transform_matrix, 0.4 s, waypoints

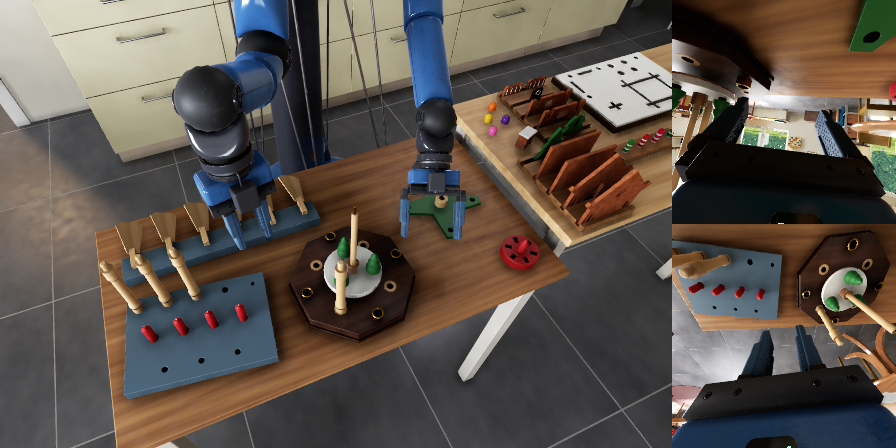R 377 -556 972, 17 -5 -98, 29 96 0, 33. L 529 -252 805, 48 -60 -64, 77 63 -1, 94. Base. Camera 742 -764 1512, -41 45 -79, 74 67 -1
right matrix: -0.943 0.286 0.170 0.377 0.282 0.958 -0.048 -0.556 -0.177 0.002 -0.984 0.972; gripper: 0.033
left matrix: -0.411 0.775 0.481 0.529 0.494 0.632 -0.597 -0.252 -0.766 -0.007 -0.642 0.805; gripper: 0.094
base: 0.000 0.000 0.000

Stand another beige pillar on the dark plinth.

right matrix: -0.923 0.347 0.166 0.258 0.342 0.938 -0.061 -0.645 -0.177 0.001 -0.984 0.945
